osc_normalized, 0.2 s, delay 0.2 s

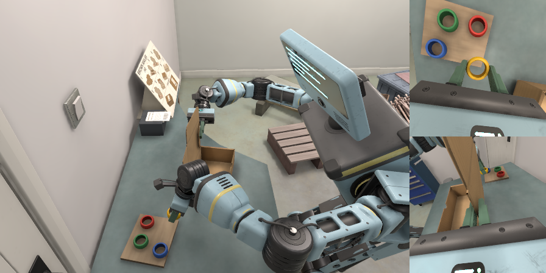R 598 -166 150, 10 95 -30, 99 -11 -2, 6. L 674 151 79, 35 -6 -94, -18 -98 0, 46. Base. Camera 553 731 864, 2 -78 -63, -100 0 -2

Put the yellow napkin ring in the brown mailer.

[0.000, 0.000, 0.000, 0.000, 0.000, 0.000, 0.92, -0.215, -0.114, 0.077, 0.000, 0.000, 0.000, 0.33, 0.000, 0.000, 0.000]
